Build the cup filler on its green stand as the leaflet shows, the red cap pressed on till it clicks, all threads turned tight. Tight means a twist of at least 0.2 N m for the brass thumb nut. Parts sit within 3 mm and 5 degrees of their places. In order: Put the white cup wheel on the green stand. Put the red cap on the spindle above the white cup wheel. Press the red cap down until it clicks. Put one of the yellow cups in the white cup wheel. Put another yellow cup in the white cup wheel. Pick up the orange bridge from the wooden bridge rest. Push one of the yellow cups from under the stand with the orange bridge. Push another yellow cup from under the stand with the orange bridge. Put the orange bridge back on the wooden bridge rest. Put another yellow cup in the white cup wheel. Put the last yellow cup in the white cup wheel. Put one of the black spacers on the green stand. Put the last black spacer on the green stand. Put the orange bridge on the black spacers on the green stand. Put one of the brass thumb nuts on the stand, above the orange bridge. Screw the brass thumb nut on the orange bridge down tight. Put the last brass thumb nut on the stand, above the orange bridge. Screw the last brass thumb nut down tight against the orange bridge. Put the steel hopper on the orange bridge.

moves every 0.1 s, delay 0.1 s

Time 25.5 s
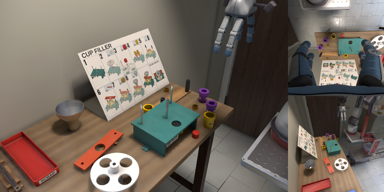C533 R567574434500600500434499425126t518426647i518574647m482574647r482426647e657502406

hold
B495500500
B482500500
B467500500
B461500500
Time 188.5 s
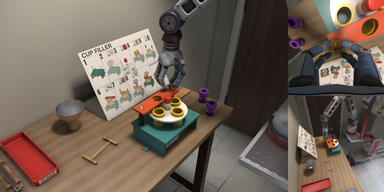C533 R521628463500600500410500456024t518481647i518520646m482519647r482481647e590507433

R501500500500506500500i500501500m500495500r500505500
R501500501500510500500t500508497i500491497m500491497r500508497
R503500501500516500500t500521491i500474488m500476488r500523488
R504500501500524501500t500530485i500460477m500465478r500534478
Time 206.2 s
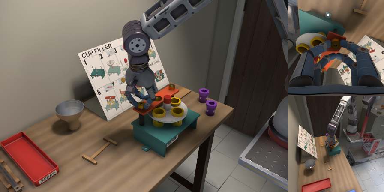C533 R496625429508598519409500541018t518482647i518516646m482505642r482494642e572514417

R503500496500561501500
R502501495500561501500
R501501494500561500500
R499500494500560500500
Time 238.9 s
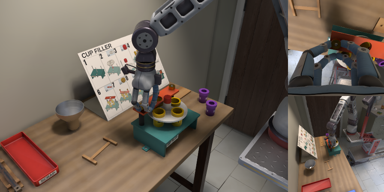C533 R498628423500600500553500585017t517484646i518517646m482505642r482495642e576512419

R497500497501532500500
R497500497500526500500
R498500498500521500500
R499500499500513500500
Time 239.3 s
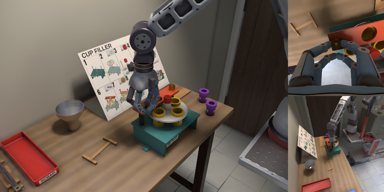C533 R497628422500600500583500556018t517484646i518518646m482505642r482495642e575513419

hold
R500500500500502500500i499464480
Ri499464480
R500500500500503500500i498464480
R499500499500510500500i498464480
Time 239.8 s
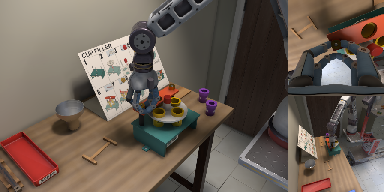C533 R496628422500600500586500551018t517483646i518518646m482505642r482495642e575513419

R498500499500517500500i498464480
R498500499500514500500i498464480
Ri498463480
Ri497463480
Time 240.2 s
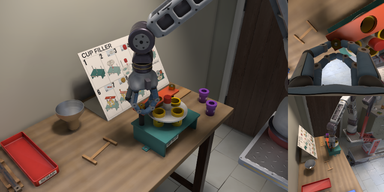C533 R496628421500600500593500536018t517484646i518518646m482505642r482495642e575513418

Ri497464480
R499500502500502500500i497464481m500477486
R498500502500509500500i497464481r500522487
R497500502500516500500t502525488i497465481
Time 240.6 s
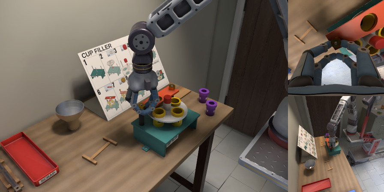C533 R496628421500600500594500534017t517484646i518517646m482505642r482495642e575513418

R497500503501513500500i497465482
Ri497466482m500478487
Rt502524488i497466482
Ri496467482r500521487
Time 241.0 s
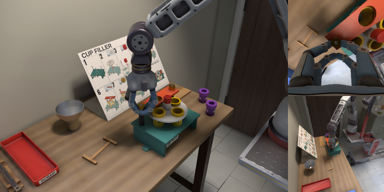C533 R495628420501600500598499520017t517484646i518517646m482506643r482495642e574513418

Rt501518492i497474488m500483491r500516491
R499500504t501506498i499491497m500494498r500506498
Rt500499500i500500501m500499500r500500501
Ri500501500m500500499r500499500
Rm500500499
R500501502t501501499i500500499m500501499r500500499
Rt500499499i500502499m500502499r500498499
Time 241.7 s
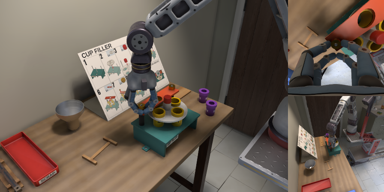C533 R495628421501600500598499520022t517481647i518520647m482507643r482493643e574513418

Rt501494499i500506499m500510501r500490501
Rt501489500i500510500m500516503r500483503
R500499500t501487501i500511501m500519504r500480504
R500497500t501489501i500511501m500518503r500481503
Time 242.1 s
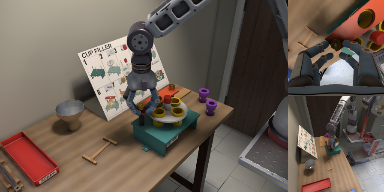C533 R495628421501600500598499520038t518473646i518527646m482519645r482482645e574513418

R500490500500498501500t500490500i500511500m500516501r500484501
R498482500500496501500t500490500i500512500m500514500r500486500
R489474503502488501500t500489500i500512500m500513500r500487500
R478473506504481501500t500489500i500512500m500513500r500487500
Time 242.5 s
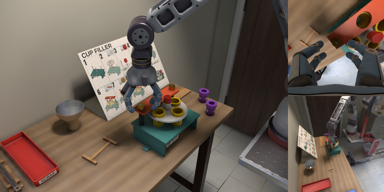C533 R495622421499600501597500524065t518459647i518540647m482538647r482462646e576512418

R466485510504477502500t500489500i500512500m500512500r500488500
R456500513503478503500t500489500i500512500m500512500r500488500
R451511515503480503500t500489500i500512500m500512500r500488500
R451513515503481503500t500489500i500511500m500512500r500488500
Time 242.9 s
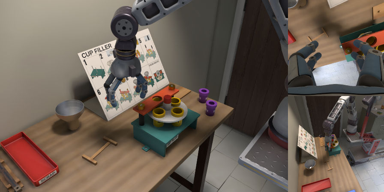C533 R479618426495600505585501553093t518445647i518555647m482553647r482447647e570516419

R451514515502481503500t500492500m500509500r500491500
R451513516502481503500t500496500
R451513515503481503500t500499500
R451514515503481504500
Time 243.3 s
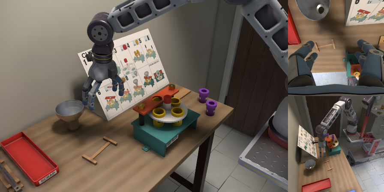C533 R459623432490599506567502574111t518436647i518563647m482563647r482437647e555528422

R452514515503480504500
R452513515502481504500
R452513515502482503500
R455513514502483503500
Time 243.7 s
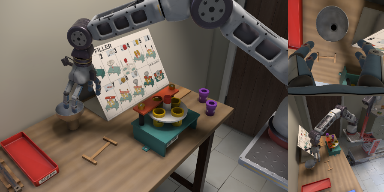C533 R438629438484599506544502590111t518436647i518563647m482563647r482437647e542544425

R465510511502486503500
R476506507502490502500
R487502504
hold
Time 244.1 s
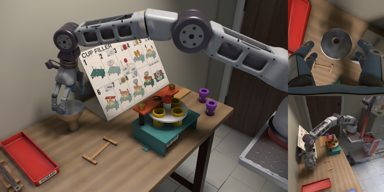C533 R425633441481598506527500596111t518436647i518563647m482563647r482437647e531562428

R500499500500500501500
hold
hold
R500508500
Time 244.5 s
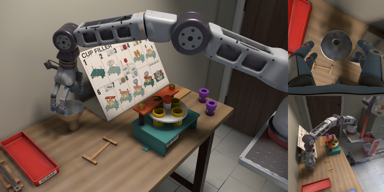C533 R425633442480598506527500596111t518436647i518563647m482563647r482437647e531564428

R501515500
R501522500
R501521500
R501518500
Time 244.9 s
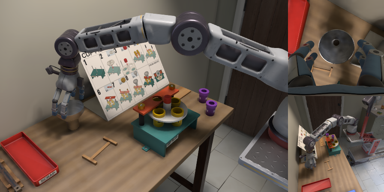C533 R425639442480598506527500596111t518436647i518563647m482563647r482437647e531564428

R500512500
R500506500
hold
hold
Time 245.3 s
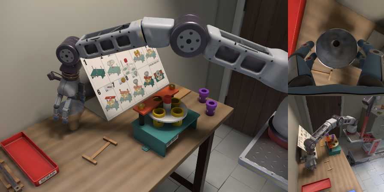C533 R425644442480598506527500596111t518436647i518563647m482563647r482437647e530566428

hold
Rt500503500m500499500r500501500
Rt500507500i500496500m500496500r500504500
Rt500509500i500493500m500493500r500508500
Rt500508500i500490500m500491500r500509500
Rt500503501i500494501m500493501r500507501
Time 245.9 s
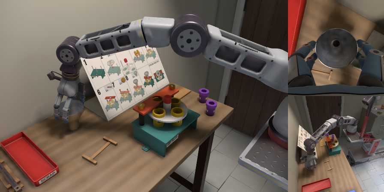C533 R425643442480598506527500596099t518444647i518559647m482558647r482442647e530566428

Rt500511501i500482501m500481501r500518501
Rt500521500i500469499m500468499r500532499
Rt500523499i500466498m500465498r500535498
R500499500
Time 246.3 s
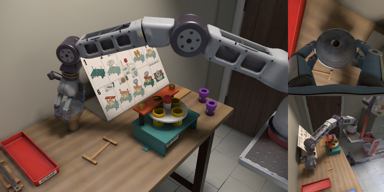C533 R425643442480598506527500596093t518446647i518555647m482555647r482446647e530566428

R500491500
R502479500
R510465500
R521458500
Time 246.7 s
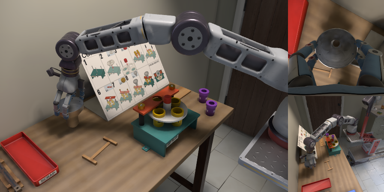C533 R426638442480598506527500596093t519446647i518555647m482555647r482446648e531564428

R535461500
R546469499t500521500i500468499m500467498r500532498
R552475499
R554477499
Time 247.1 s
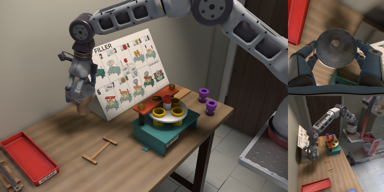C533 R441623442479598506527500596093t519446647i518555647m482555647r482446648e543543427

R554479500
R554479499t500520500i500469499m500468499r500531499
R553479499
R553478499
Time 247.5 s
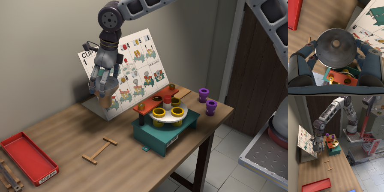C533 R463615442479598506527500596093t519446647i518555648m482555647r482446648e562522426

R553478500
R554478500t499521499i500468498m500467498r500532497
R553478499
R553479499
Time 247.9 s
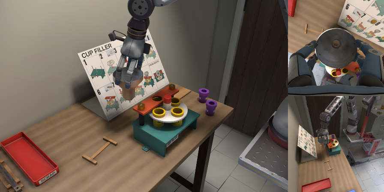C533 R486606442479598506527500596093t519446647i518555647m482555647r482446648e582509424

R553483499
R549490500
R533503500
R516514500t500520500i500468499r500531498
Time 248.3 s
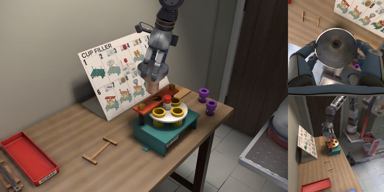C533 R506600442479598506527500596093t518446647i518555647m482555647r482446648e603502421

R504513500
hold
R499500500
hold
hold
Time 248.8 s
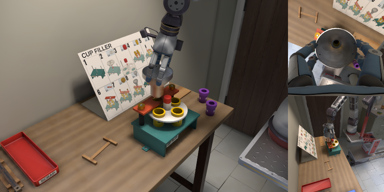C533 R509604442480598506527500596093t519446647i518555648m482555647r482446648e604501421

hold
R501503499
R502506499499500500500
R501508500
R501508500
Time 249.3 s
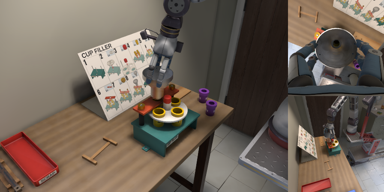C533 R509606442480598505527501596093t519446647i518555648m482555647r482446648e604501421

R500508500
R500507500
R500505500
hold
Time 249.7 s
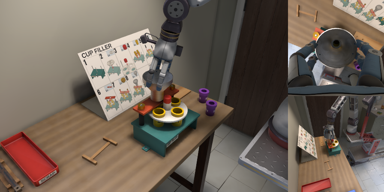C533 R509609442480598505527501596093t519446647i518555648m482555647r482446648e602502422

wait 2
R500500500t500511501i500483501m500483501r500516501
Rt500499500i500500501m500500501r500500501
Ri500501500m500501500r500499500
R500500500
Rt500499500i500500499m500500499
Ri500501500m500501500r500499500
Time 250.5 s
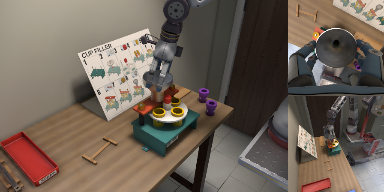C533 R509610442480598505527501596097t519444647i518557648m482557647r482444648e602502422

Rt500495500i500505500m500504500r500495500
Rt500491499i500510500m500510500r500489499
R500499500m500508499r500491499
R500497500i500504499m500504499r500496499
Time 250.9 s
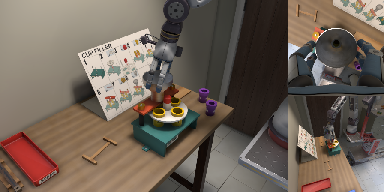C533 R509610442480598505527501596111t519437647i518565647m482564647r482437647e602502422

R500490500i500500499
R501482500i500499500
R503470500i500499500r500499500
R508463499r500499500
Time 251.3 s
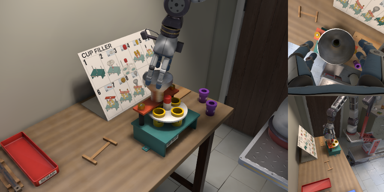C533 R509604442480598505527501596116t519434646i518566647m482566646r482435647e604501421

R518459496
R528462493
R527470494
R519480496
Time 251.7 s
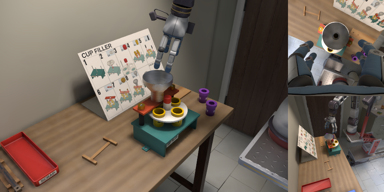C533 R518588440479598505527501596115t519434646i518565647m482566646r482434647e617499419

R509491498
hold
R500500500
hold
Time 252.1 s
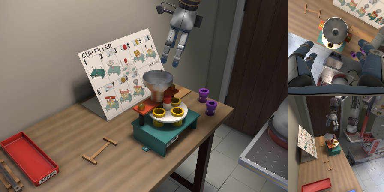C533 R521584439480598505527501596115t519434646i518565647m482566646r482434647e623498417

hold
hold
hold
hold
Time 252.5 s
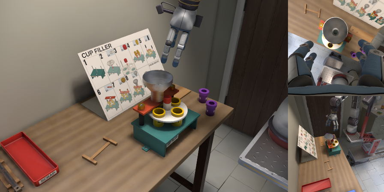C533 R521584439480598505527501596115t519434646i518565647m482566646r482434647e623498417

hold
hold
hold
hold
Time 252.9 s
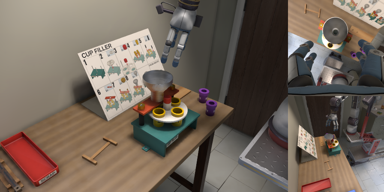C533 R521584439480598505527501596115t519434646i518565647m482566646r482434647e623498417

done
